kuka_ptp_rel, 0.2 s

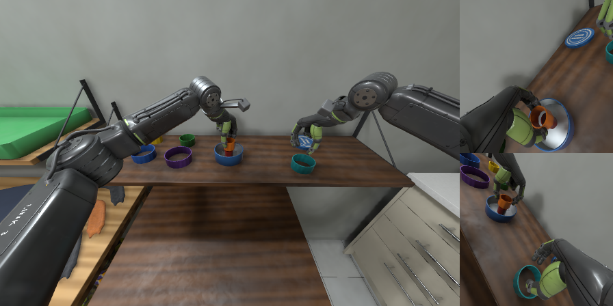R joints 108 56 -87 95 92 -71 17, 538 -242 1168, -1 0 -100, 91 42 -1, 38, tips 15 20 124, 24 73 125, 6 73 125, -10 41 66, -21 39 60. L joints 96 15 -74 70 71 -76 32, 614 5 1147, -2 -2 -100, -92 39 1, 39, tips 16 -19 124, 24 -73 125, 6 -72 125, -10 -43 56, -22 -42 51. Torso joints 459. Base. Head 0 35. Camera 113 -2 1445, 82 0 -58, 0 -100 0

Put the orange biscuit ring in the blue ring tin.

L: PTP_REL {A1 -0.54, A2 0.35, A3 -0.12, A4 0.73, A5 -0.38, A6 0.29, A7 0.37}
L: GRIP(24.0)
